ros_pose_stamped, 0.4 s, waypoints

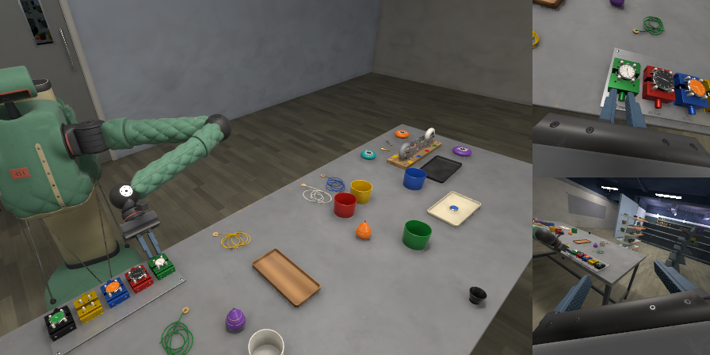R 623 -313 295, 68 73 -7, 68 -59 44, 110. L 741 376 34, 72 21 -66, 28 -96 0, 17. Base. Camera 1558 428 768, -78 32 -54, 40 91 -4
right_pose: {position: {x: 0.6232, y: -0.3129, z: 0.2954}, orientation: {x: -0.589, y: -0.434, z: -0.670, w: 0.124}}
right_gripper: {position: 0.1100}
left_pose: {position: {x: 0.7411, y: 0.3763, z: 0.0339}, orientation: {x: -0.901, y: -0.129, z: -0.410, w: 0.056}}
left_gripper: {position: 0.0169}
base: {forward: 0.0000, left: 0.0000, turn_left: 0.000}

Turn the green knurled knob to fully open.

right_pose: {position: {x: 0.6231, y: -0.3128, z: 0.2954}, orientation: {x: -0.589, y: -0.434, z: -0.670, w: 0.123}}
left_pose: {position: {x: 0.7430, y: 0.3686, z: 0.0295}, orientation: {x: -0.901, y: -0.127, z: -0.412, w: 0.058}}
left_gripper: {position: 0.0156}
base: {forward: -0.0001, left: 0.0002, turn_left: 0.002}
